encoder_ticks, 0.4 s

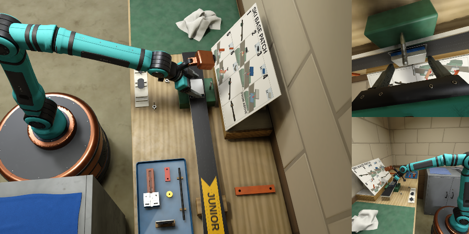R joints 44 4 103 11 31 -16, 637 -524 91, 54 -39 -74, 58 82 -1, 88. Base. Camera 98 -1034 1247, 29 35 -89, 77 -64 0
2548,2098,3218,2172,2405,1865,88,0,0,2048

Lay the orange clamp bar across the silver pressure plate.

2624,2144,3105,2220,2511,1779,48,0,0,2048
